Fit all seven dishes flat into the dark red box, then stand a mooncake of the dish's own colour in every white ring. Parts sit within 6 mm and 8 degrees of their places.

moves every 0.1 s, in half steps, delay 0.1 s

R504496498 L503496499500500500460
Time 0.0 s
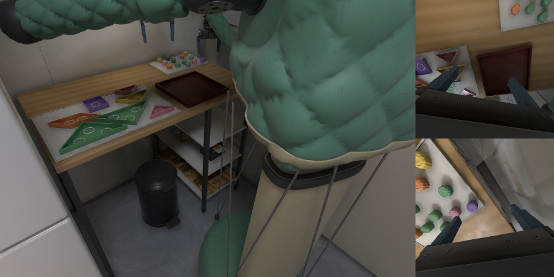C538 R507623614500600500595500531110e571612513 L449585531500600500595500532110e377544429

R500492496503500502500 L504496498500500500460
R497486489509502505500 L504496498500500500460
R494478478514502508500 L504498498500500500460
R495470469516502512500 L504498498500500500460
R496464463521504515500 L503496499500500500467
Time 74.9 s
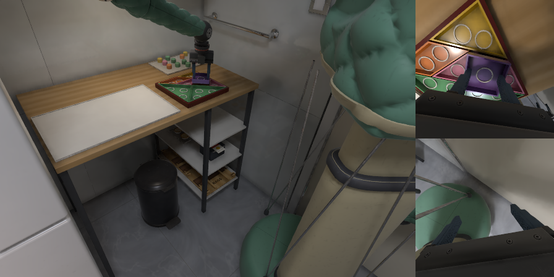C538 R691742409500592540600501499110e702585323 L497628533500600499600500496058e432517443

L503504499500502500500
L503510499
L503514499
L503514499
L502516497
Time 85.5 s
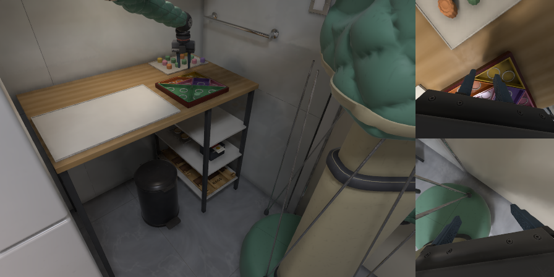C538 R691742409500592540600501499110e703585323 L474624558501600500600499495040e433517448

L460496630
L463496617
L471500592
L479502562
L488502532
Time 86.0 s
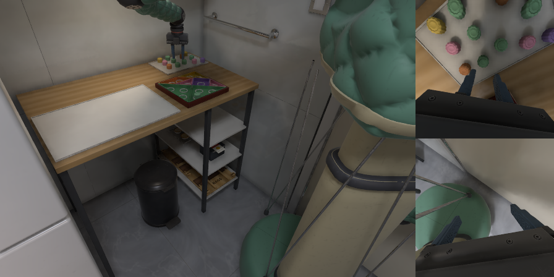C538 R691742409500592540600501499110e702585323 L464624588501600499600499495040e443526470

L496500511
hold
hold
hold
hold
L501514498
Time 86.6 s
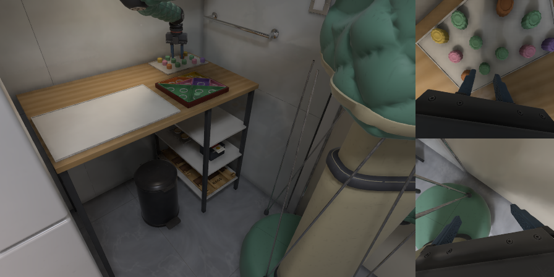C538 R691742409500592540600501499110e702585323 L463625591500600500600500495040e445528474

L501528498
L502532497
L502524497
L502516497
L503508499
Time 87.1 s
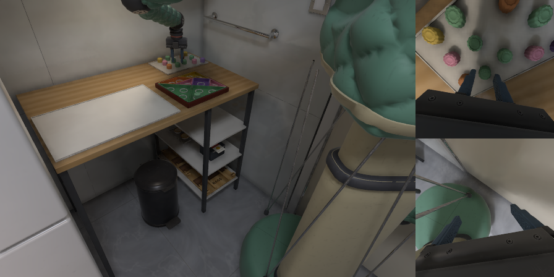C538 R691742409500592540600501499110e702585323 L462632591500600500600500495040e446531474

L503502499
hold
hold
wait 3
L500494496
hold
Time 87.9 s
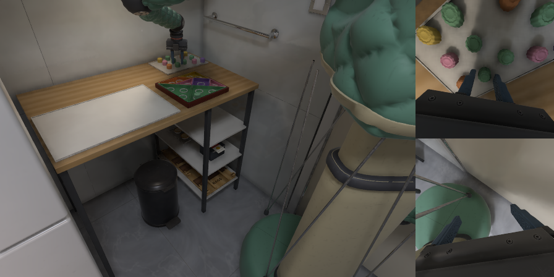C538 R691742409500592540600501499110e702585323 L463633591500600500600500495040e447532475

hold
hold
L503496499500500500491
hold
hold
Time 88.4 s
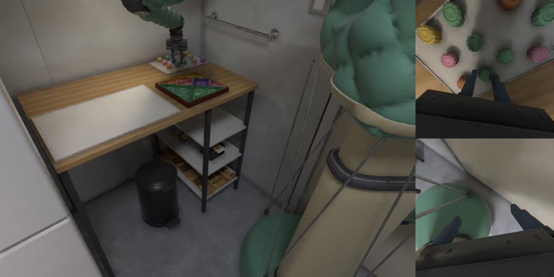C538 R691742409500592540600501499110e702585323 L462633591500600500600500495031e447532475

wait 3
L502496497500500500496
hold
L501482498
L503460499
L509444489e487476487
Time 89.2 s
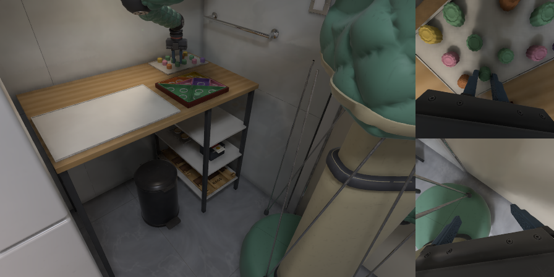C538 R691742409500592540600501499110e702585323 L462632591500600500600500495028e446531474

L520442470e479470473
L534456443e472470460
L551480419e471476448
L563492398
L571496389
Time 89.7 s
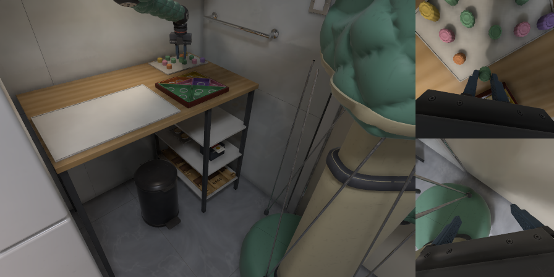C538 R691742409500592540600501499110e702585323 L471622578500600500600500495028e440524465

L574498384
L577498378
L575496382
L576498380
L576498380
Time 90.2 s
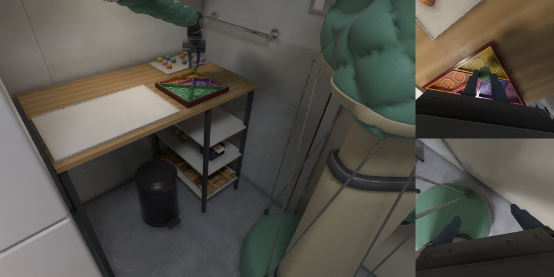C538 R691742409500592540600501499110e702585323 L490622548500600500600500495028e433518449

L576498380e487474460
L573498385
L565496399
L551506419
L537520443
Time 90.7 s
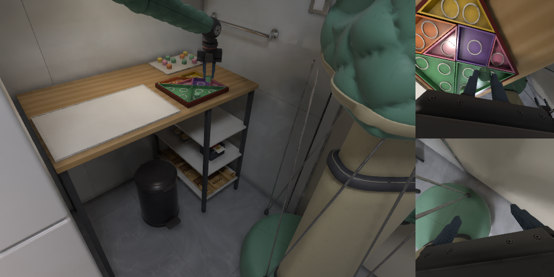C538 R691742409500592540600501499110e702585323 L508622519500600500600500495028e430513438

L522522467
L511512486
hold
hold
hold
L501512498
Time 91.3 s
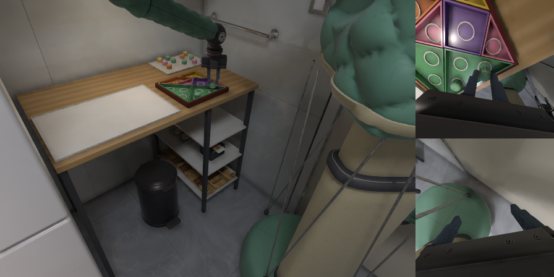C538 R691742409500592540600501499110e702585323 L511626514500600500600500495028e430514437

L501526498
L503526499
L503516499
L503510499
L501506498
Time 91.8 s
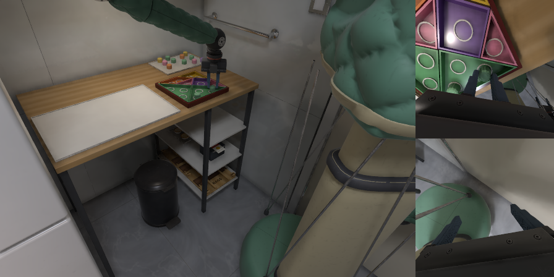C538 R691742409500592540600501499110e702585323 L511631514500600500600500495028e431517438

L501502498
hold
hold
L501496498502500501513
hold
hold
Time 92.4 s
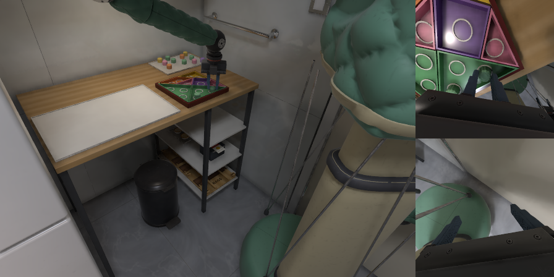C538 R691742409500592540600501499110e702585323 L511632514500600500600500495028e431517439

hold
L503494499
L502474501
L499454506
L489454526
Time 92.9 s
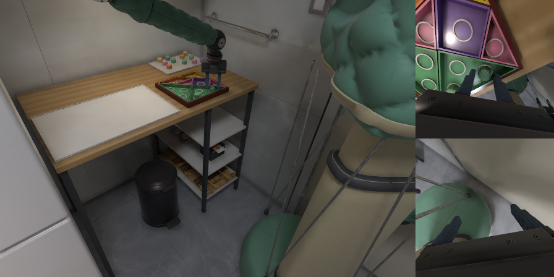C538 R691742409500592540600501499110e702585323 L511630514500600501600500495041e431516438

L478470552
L463484585
L453494610
L446498626e515520553
L445498630e519520562
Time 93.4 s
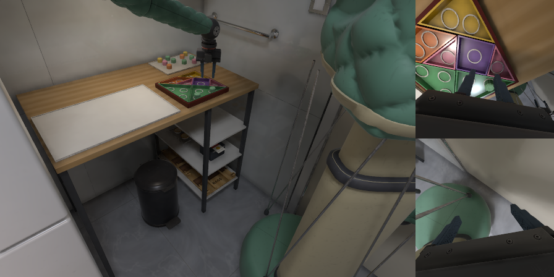C538 R691742409500592540600501499110e702585323 L505624527500600500600500495041e432517442

L443496631
L445494628
L445494628
L444496629
L444496629
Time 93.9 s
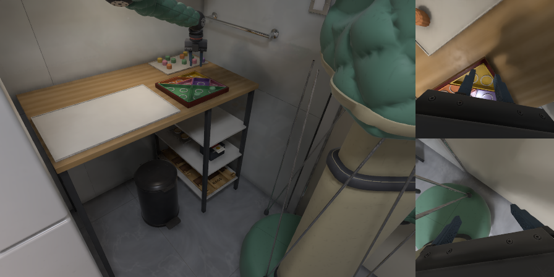C538 R691742409500592540600501499110e702585323 L488624565501600500600499495041e438523459

L445496628e545524585
L450496615
L457496600
L469500572501500503500
L480502546
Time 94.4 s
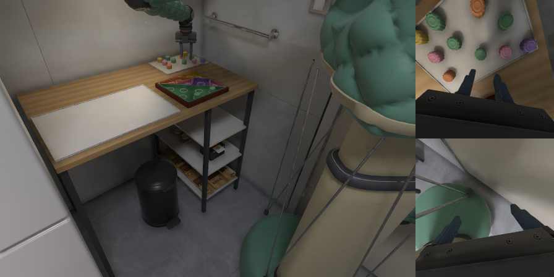C538 R691742409500592540600501499110e702585323 L474624596501600500600499495041e449530479

L489502522
hold
hold
hold
L502514497
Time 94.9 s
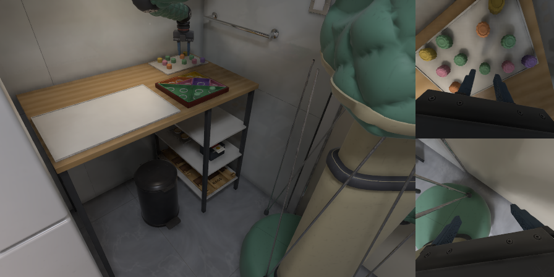C538 R691742409500592540600501499110e702584323 L471625603500600500600500495041e452531484

L502530497
L502534497
L501526498
L503516499
L504508498
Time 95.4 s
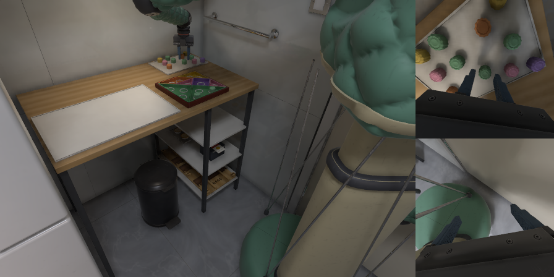C538 R691742409500592540600501499110e702585323 L471632603500600500600500495041e454534485

hold
hold
hold
L501496498500500500490
hold
